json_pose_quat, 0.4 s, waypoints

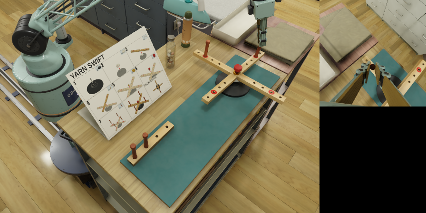R 1008 521 193, 28 6 -96, 36 -93 5, 19. Base. Camera 950 -652 995, -25 56 -79, 92 40 0
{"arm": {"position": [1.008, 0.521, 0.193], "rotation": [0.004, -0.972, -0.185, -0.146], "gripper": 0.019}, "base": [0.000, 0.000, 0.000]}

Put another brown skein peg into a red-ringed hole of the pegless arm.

{"arm": {"position": [1.008, 0.520, 0.177], "rotation": [0.006, -0.972, -0.185, -0.143], "gripper": 0.010}}
